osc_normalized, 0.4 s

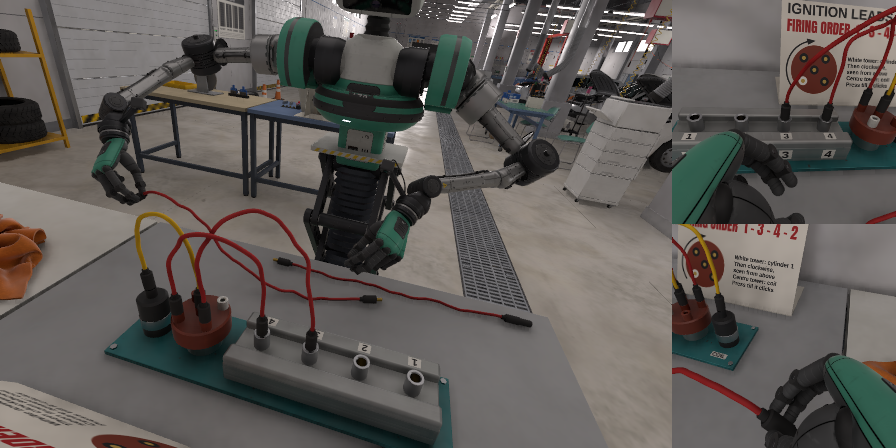R 438 -433 164, -9 53 -84, 100 2 -9, 13, tips 16 34 123, 24 62 125, 5 61 124, -11 43 55, -22 42 51. L 428 97 135, 16 -64 -75, -97 -23 -1, 23, tips 15 -28 124, 24 -66 125, 6 -66 125, -10 -40 66, -21 -39 60. Base. Camera 989 176 523, -86 -19 -48, -28 95 11

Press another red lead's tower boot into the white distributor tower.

[0.000, 0.000, 0.000, 0.000, 0.000, 0.000, 1.00, 0.000, 0.000, 0.000, 0.000, 0.000, 0.000, 0.000, 0.000, 0.000, 0.000, 0.000, 0.000, 0.000, 0.000, 0.000, -0.056, 0.107, -0.107, 0.392, 0.101, 0.070, 0.33, 0.000, 0.000, 0.000, 0.000, 0.000, 0.000, 0.000, 0.000, 0.000, 0.000, 0.000, 0.000, 0.000, 0.000, 0.000, 0.000, 0.000, 0.000]
